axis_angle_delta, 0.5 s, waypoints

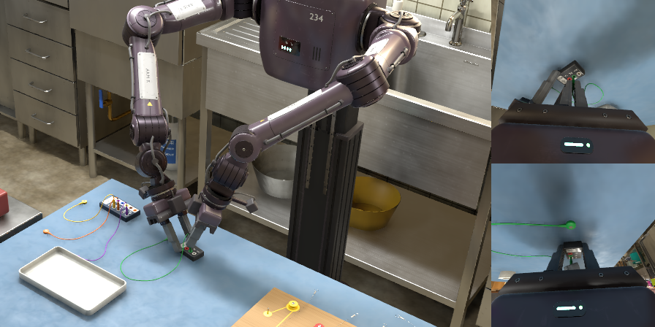R 581 -44 867, 12 57 -82, -98 22 1, 34. L 592 -15 896, 21 -33 -92, 84 54 0, 4. Camera 1887 853 2029, -75 -43 -51, -52 85 6

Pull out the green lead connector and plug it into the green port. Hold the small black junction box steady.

right position: -0.1 -0.1 -0.5; rotation: -0.54 -0.59 -0.60 0.5; gripper: 0.0
left position: 0.2 0.0 -0.4; rotation: 0.12 -0.12 0.99 0.5; gripper: 0.0
